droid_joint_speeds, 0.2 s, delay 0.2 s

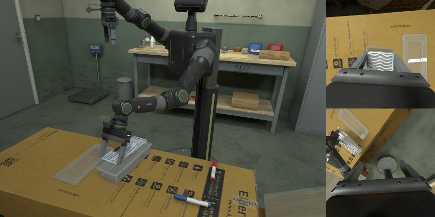R joints 119 -10 7 28 -115 36, 594 108 1243, 0 0 -100, 0 -100 0, 110. L joints 47 31 46 14 -74 27, 716 495 839, 35 25 -90, 59 -81 0, 77. Torso joints 688. Camera 891 1292 1388, -42 -82 -39, -90 44 2

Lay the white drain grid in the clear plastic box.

[0.00, 0.00, 0.00, 0.00, 0.00, 0.00, 0.00, -0.19, -0.05, 0.31, -0.15, 0.07, 0.13, 0.39, 0.000]
